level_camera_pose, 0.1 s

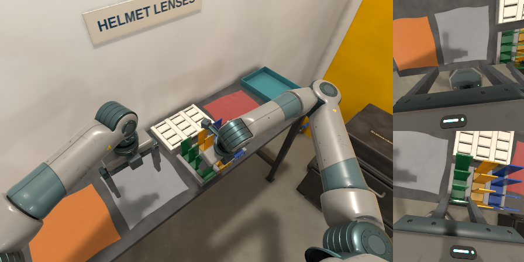R 51 724 471, -22 94 27, 77 -1 64, 50. L -170 641 356, 0 100 0, 77 0 64, 128. Base. Camera 829, 1 76 65, 100 -1 0
R513681368478594527577499564050 L457660339500600500577500564128 B500500500

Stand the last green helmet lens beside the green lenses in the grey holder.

R513683368478594527577499564047
